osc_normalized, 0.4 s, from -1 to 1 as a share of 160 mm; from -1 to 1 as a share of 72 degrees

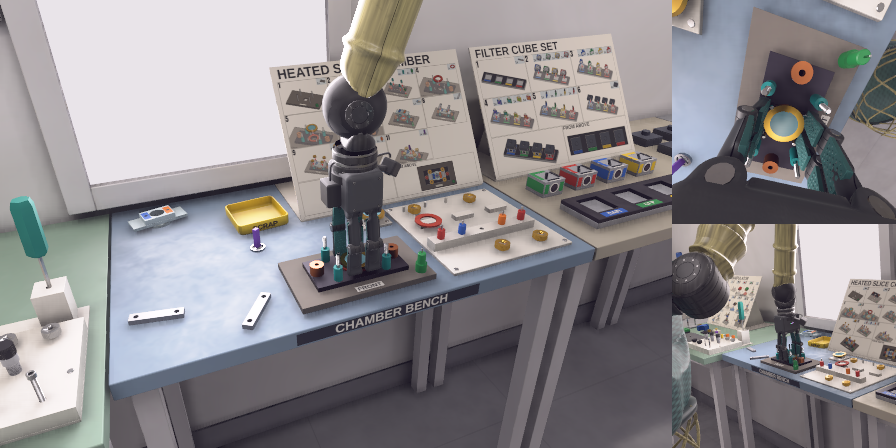R 594 -287 35, 0 0 -100, -78 63 0, 46. Base. Camera 298 285 440, 44 -76 -48, -87 -49 -2

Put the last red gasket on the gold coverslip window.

[0.000, 0.000, -0.007, 0.000, 0.000, 0.000, -0.01, 0.000, 0.000, 0.000]
